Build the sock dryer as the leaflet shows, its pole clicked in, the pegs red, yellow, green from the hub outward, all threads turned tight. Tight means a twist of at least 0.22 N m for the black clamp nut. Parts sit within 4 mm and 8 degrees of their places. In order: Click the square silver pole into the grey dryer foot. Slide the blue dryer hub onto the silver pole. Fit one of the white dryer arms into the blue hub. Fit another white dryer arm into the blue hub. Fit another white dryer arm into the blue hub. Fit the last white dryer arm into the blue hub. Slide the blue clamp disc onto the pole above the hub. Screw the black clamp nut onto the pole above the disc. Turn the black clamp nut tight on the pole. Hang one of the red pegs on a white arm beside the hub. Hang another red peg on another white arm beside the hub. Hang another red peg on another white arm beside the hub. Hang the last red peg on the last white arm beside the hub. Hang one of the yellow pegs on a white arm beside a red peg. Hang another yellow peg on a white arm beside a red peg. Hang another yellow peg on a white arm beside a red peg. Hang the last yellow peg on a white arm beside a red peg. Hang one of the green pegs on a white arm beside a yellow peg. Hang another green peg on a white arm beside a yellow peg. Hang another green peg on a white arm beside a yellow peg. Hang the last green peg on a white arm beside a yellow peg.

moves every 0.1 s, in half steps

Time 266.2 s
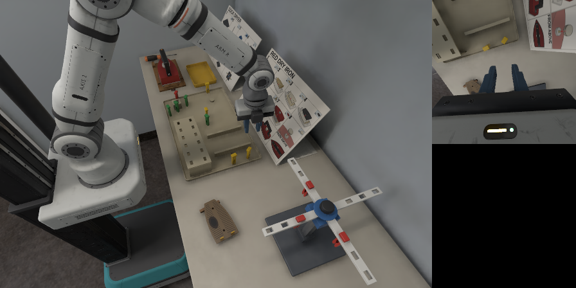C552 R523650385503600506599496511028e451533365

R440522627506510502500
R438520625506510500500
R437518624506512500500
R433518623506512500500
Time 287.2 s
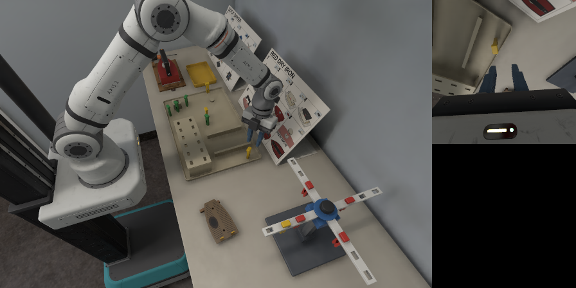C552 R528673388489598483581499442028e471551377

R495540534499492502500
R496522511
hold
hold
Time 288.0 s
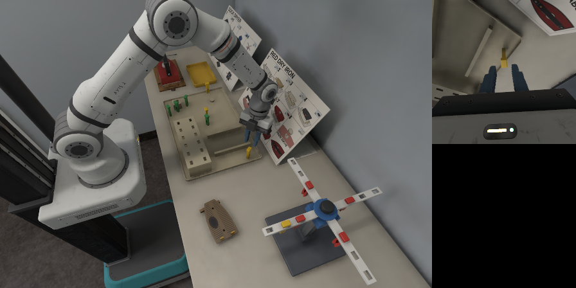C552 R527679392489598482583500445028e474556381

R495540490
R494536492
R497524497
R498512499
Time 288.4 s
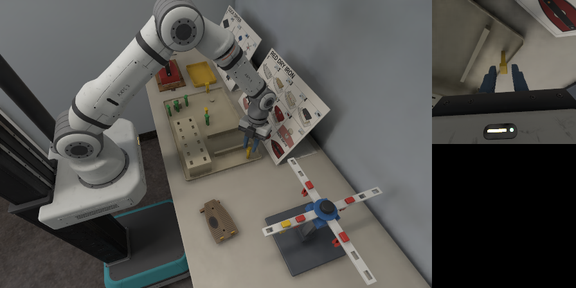C552 R526687390488598482583500445028e476559381

hold
hold
R500500500500500500472
hold
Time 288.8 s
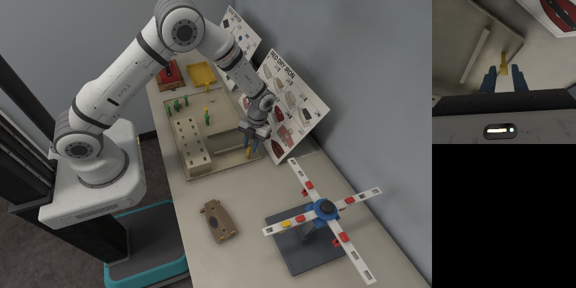C552 R526688390489598482583500445026e477559381

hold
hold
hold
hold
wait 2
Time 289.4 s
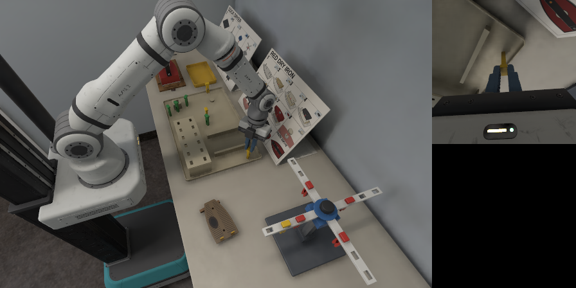C552 R526688390488598482583500445013e477559381

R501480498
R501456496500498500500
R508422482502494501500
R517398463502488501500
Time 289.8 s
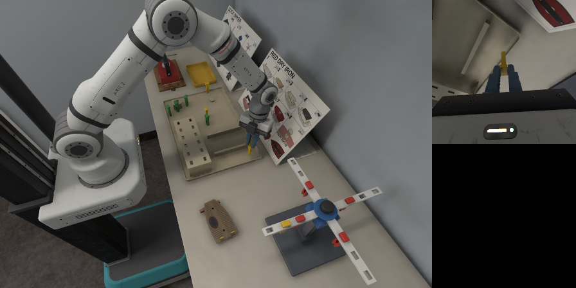C552 R527677388489598483585500447014e473554379

R529386440502484501500
R535390423500478500500
R540396414500476500500
R542398413501474498500
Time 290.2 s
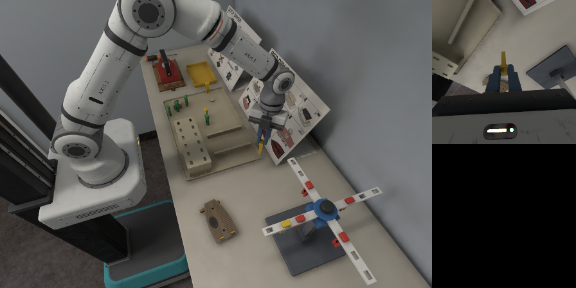C552 R534655372492598482592500461013e465544369

R542398413503474499500
R540398412500474500500
R544402409500474500500
R547408406500474500500
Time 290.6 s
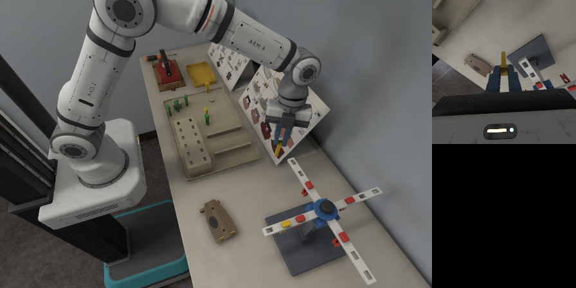C552 R542634354496598482598500479013e460539360

R548422396500472500500
R551436388498472499500
R556456380499472497500
R559474376499472497500
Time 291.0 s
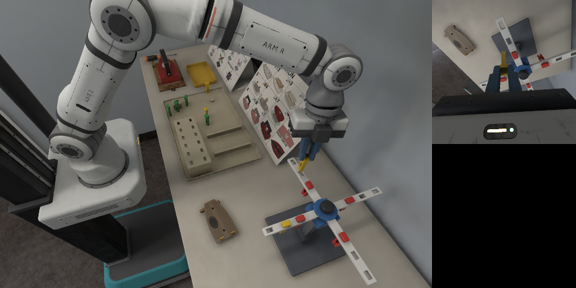C552 R553622330500598481600500498013e462540351

R560492373498472499500
R560504373498474499500
R560510373498474499500
R560514373499474497500
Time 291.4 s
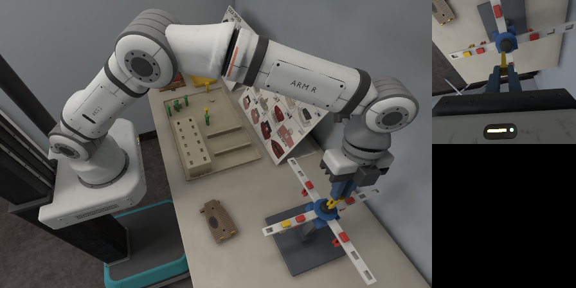C552 R564622304503598481598500517013e472551339

R557520376499476497500
R553526387498478499500
R538530420496484499500
R521532456498490499500
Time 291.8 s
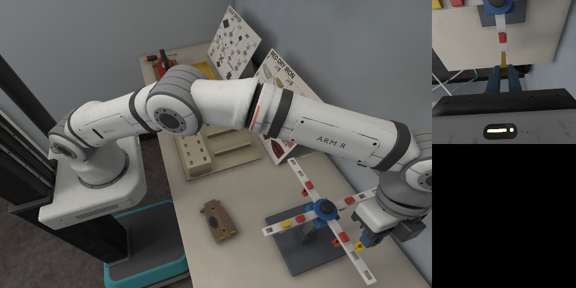C552 R573628283506598481595500531013e481567327

R508518484
hold
hold
hold
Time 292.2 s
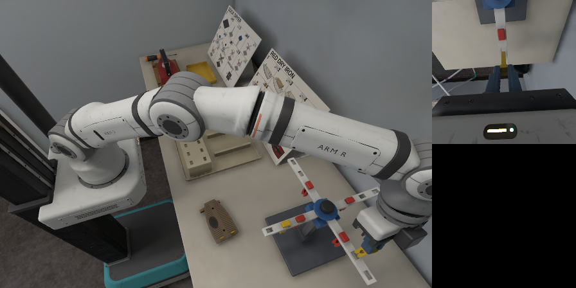C552 R573629282506598481595500532013e483570325

hold
hold
R500510500501500498500
R497522501501502498500
R497532501
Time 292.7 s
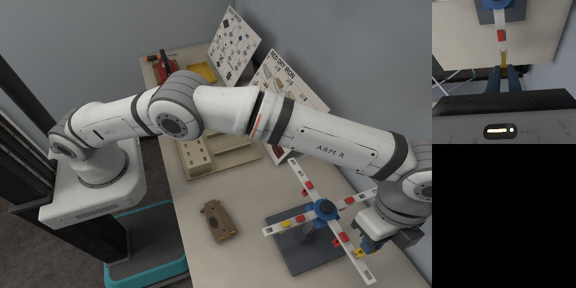C552 R573631282507598481595499531013e482569325

R500538500
R500552500
R500560500
R497552501
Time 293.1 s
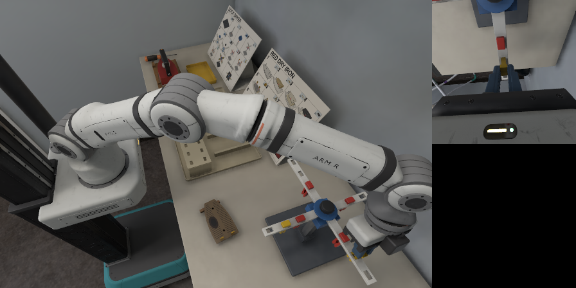C552 R573641282507598481595500531013e483571325

R498534499
R498516499
hold
hold
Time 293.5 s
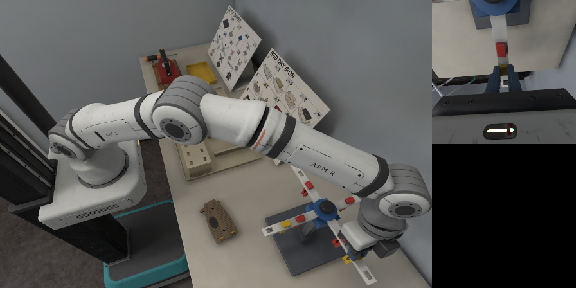C552 R573646282507598481595499531013e483572325

hold
hold
R500500500500500500510
R500500500500500500509
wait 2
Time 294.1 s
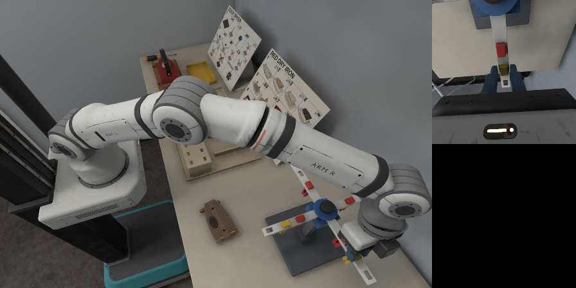C552 R573646282507598481595499531022e484572325

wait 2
R499482502
R495466509500500500506
R478456539
R458458572502500501500
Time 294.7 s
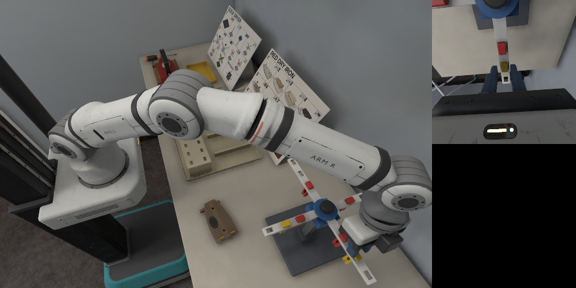C552 R572641285507598481595499531027e481567327

R442468601504500501500
R433478615504502501500
R430486620506502502500
R429488622
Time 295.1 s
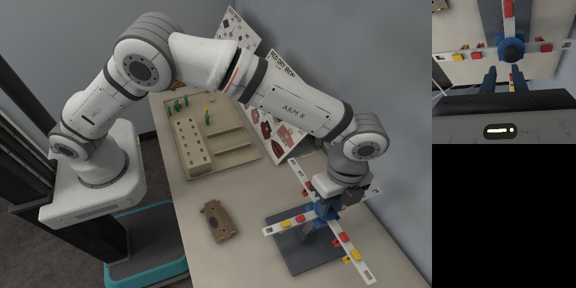C552 R560636308507598483595499530028e470549338

R429492622505500504500
R429498622505502504500
R430506620
R430514620506502502500
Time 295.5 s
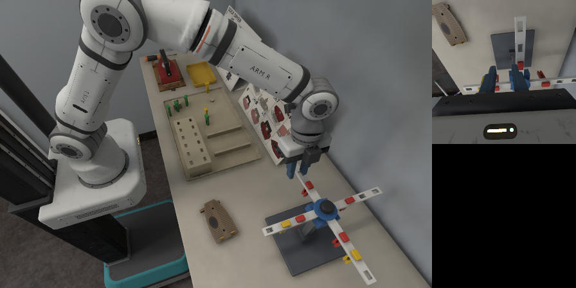C552 R546636333505599486596499529028e459538350

R432524620
R436534620506500502500
R438538618505500504500
R440538619505502504500
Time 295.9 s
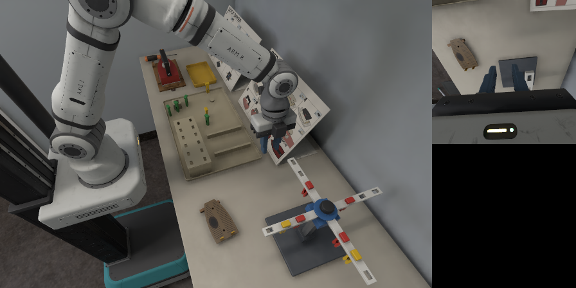C552 R533642358504599489596499529028e453534359

R444540620
R447540624504500501500
R451540625506500502500
R451540625506502502500
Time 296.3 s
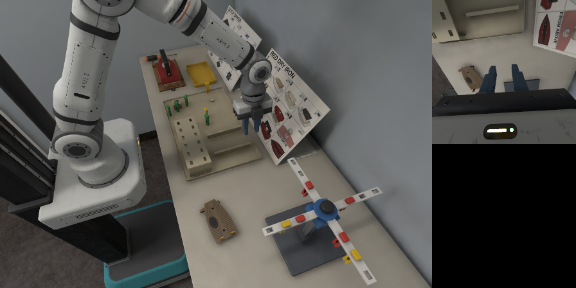C552 R522650383503600491596500528028e451534369

R452540623506502502500
R449538624506500502500
R445538623506500502500
R438538618
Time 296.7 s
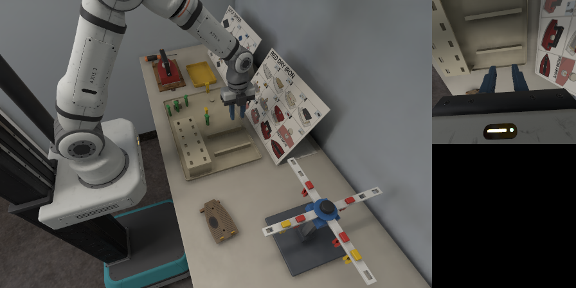C552 R512658409502600494596500528028e451536381

R433538617506502502500
R426538612
R421538606506500502500
R416540603506500502500
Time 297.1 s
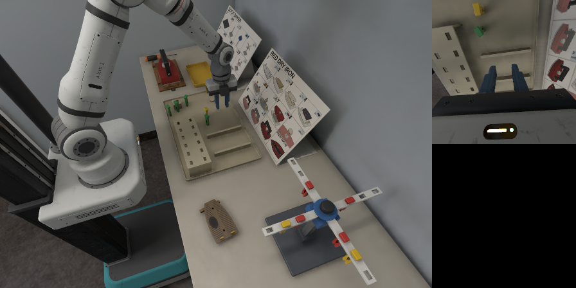C552 R498666432501600497596500527028e448540394

R416544596506502502500
R420546585
R445546557504500501500
R471540530
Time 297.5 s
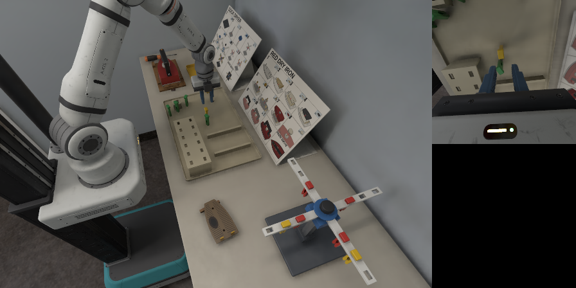C552 R483675449501600499597500526028e444544406

R492524510
R499508504
hold
hold
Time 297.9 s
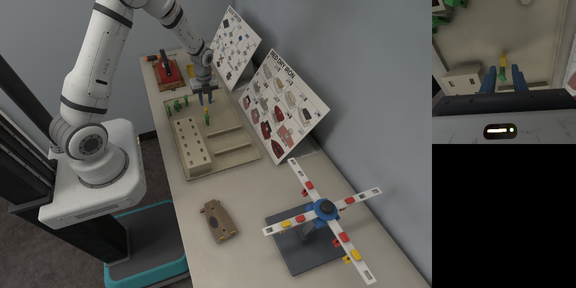C552 R482678451500600500596500526028e445546408

R500510500
R499522502
R499536502
R500542500
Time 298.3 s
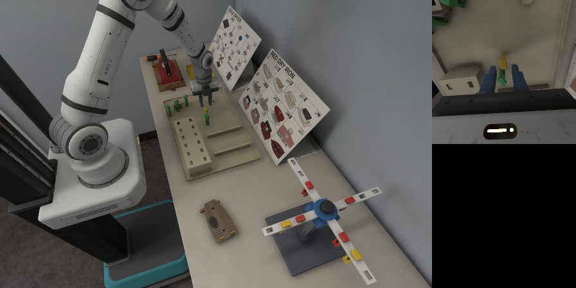C552 R482682451500600500596500526028e446549410

R500538500
R500526500
R500512500
hold
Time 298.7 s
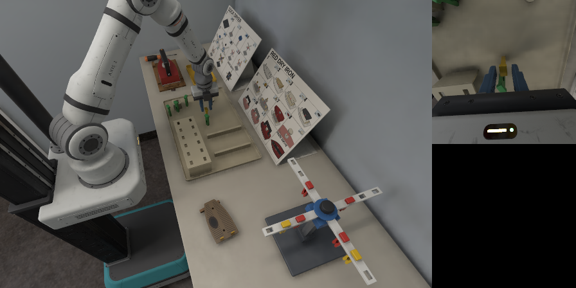C552 R482688451500600500596500526028e449552412

hold
R500500500500500500472
hold
hold
hold
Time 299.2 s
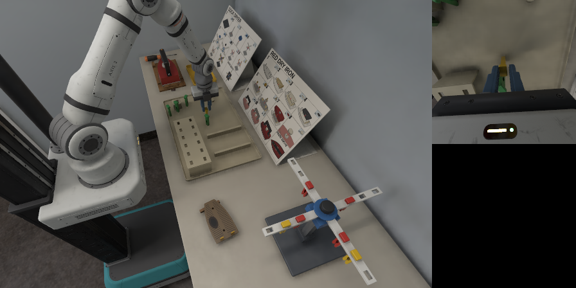C552 R482688451500600500596500526014e449552412

hold
hold
hold
hold
R498480499
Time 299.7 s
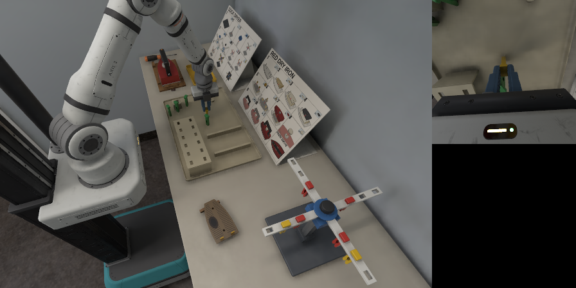C552 R482688451500600500596500526013e449552412

R500456500
R501418498
R505392491
R522382467
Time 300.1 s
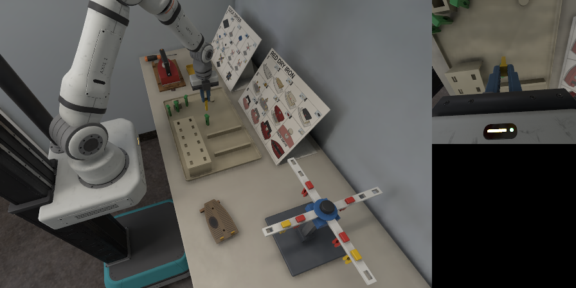C552 R482671450500600500596500527013e443544405

R542392440
R558416416
R567436402500498500500
R572448394
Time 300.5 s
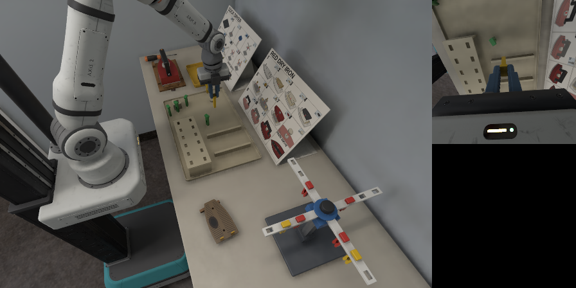C552 R494654432500600501596500527013e440534390

R573452390
R573456390498498499500
R575456392
R575454390500498500500
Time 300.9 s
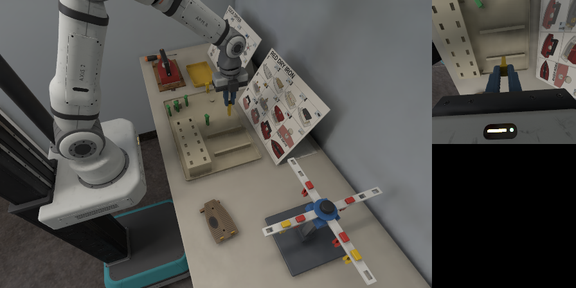C552 R507646412500600501596500528013e442530377

R575456390500498500500
R576458389
R577460391498498499500
R578464389
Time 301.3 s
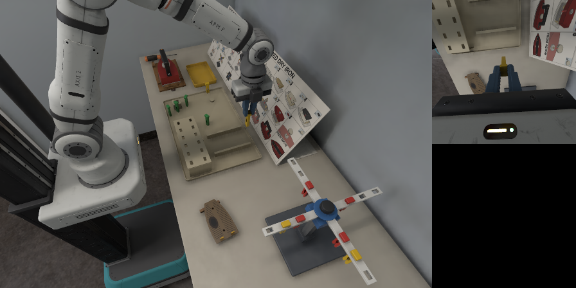C552 R523636386500600501596500529013e445530368

R577468387498498499500
R577472387
R577472387498498499500
R579476387
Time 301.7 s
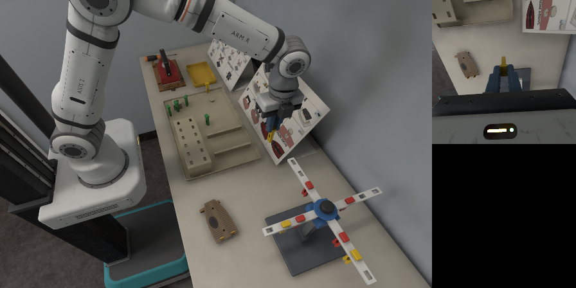C552 R538629362500600500595500531013e452533359

R579480387500498500500
R576486389
R571494397501498498500
R550508426
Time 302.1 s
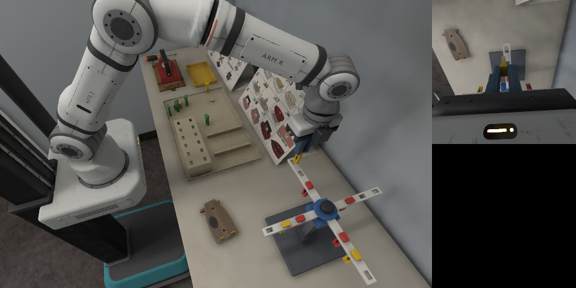C552 R553627340500600501595500532013e463541350

R529520457
R512516483498500499500
hold
hold
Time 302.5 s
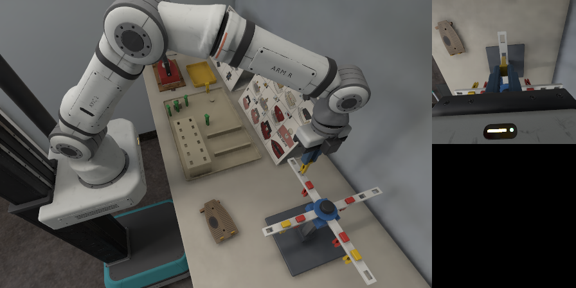C552 R555630336500600500595500532013e467545347

R497500501
R499502502
R499510502499500497500
R499520504
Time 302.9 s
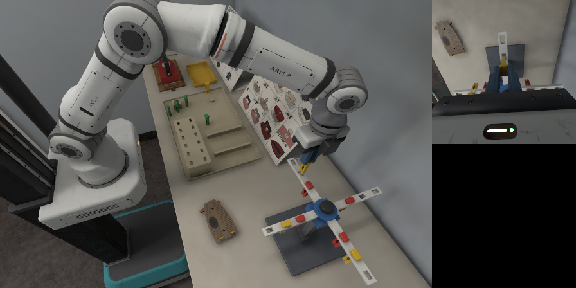C552 R555631337501600500595499532013e467545347

R499528504
R499538502
R500552500
R500560500
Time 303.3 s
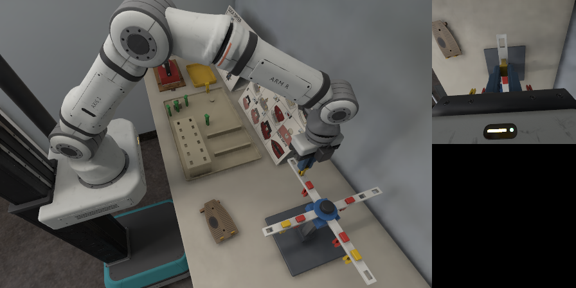C552 R555640337501600500595499532013e469546347

R500552500
R500534500
R498516499
R498504499
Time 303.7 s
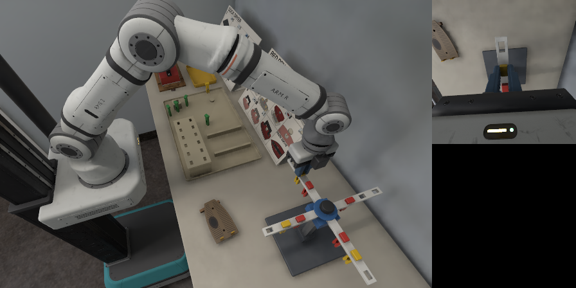C552 R555646337501600500595499532013e471549347

hold
hold
R500500500500500500510
R500500500500500500509
hold
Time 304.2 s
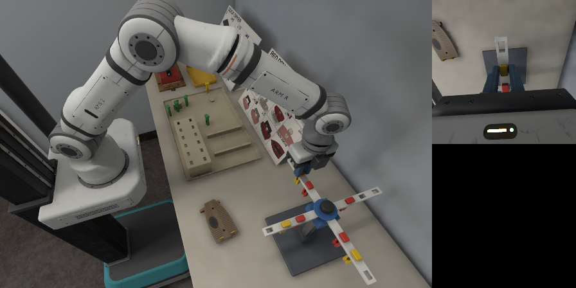C552 R555647337501600500595499532023e471549347

hold
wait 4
R499484502
R496468507500504500506
R482468534501510498500
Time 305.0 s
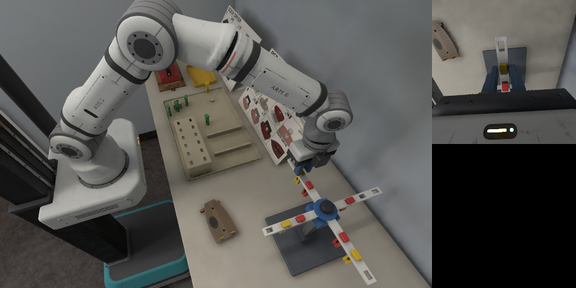C552 R555644338501600500595499531024e470547347

R465482566502518494500
R450502597503528492500
R440514613503534492500
R438524620504534493500
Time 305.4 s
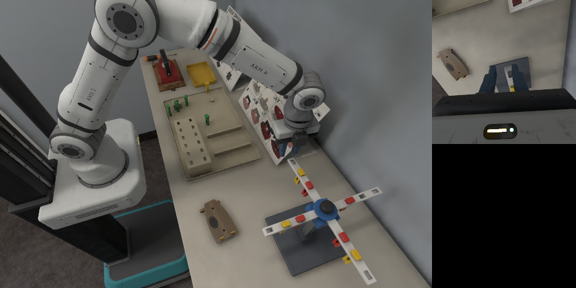C552 R546643355506600500599494513028e462540355

R438526620504534493500
R438526620506536494500
R438524620507536492500
R438524620509534492500
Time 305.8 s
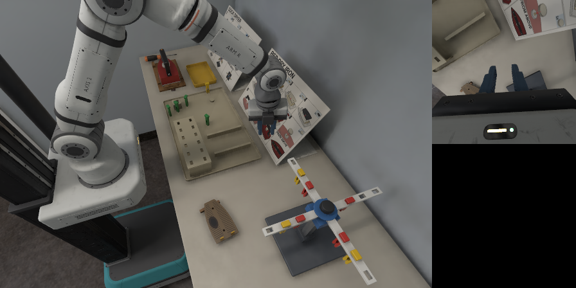C552 R534648381512599502599488488028e454535366

R436526620509534492500
R438526620508536494500
R438526620508536494500
R438526620511534493500
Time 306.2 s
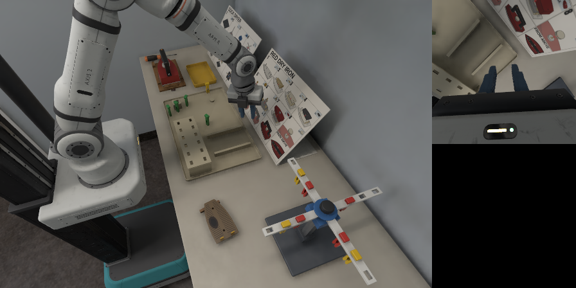C552 R522654406518598504592485464028e449534376

R438526620511534493500
R438524620511534493500
R438526620510534495500
R438526620512534496500
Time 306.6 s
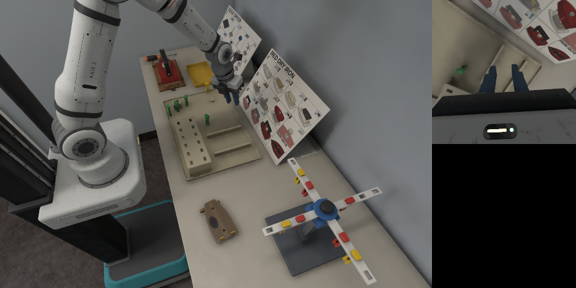C552 R510659431524597506580484442028e444535389

R440526621515534494500
R440524621515534494500
R438526620515534494500
R438526620515534494500
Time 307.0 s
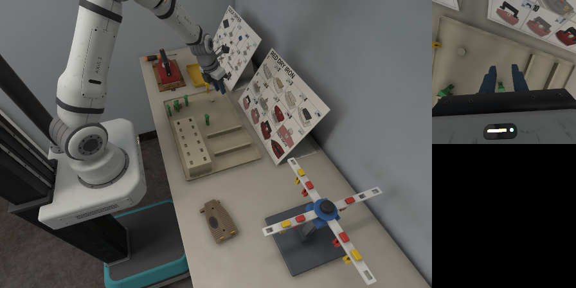C552 R499664453529595508565487425028e440540403

R440526621515534494500
R440524621515534494500
R440526621516534495500
R442532615516532495500
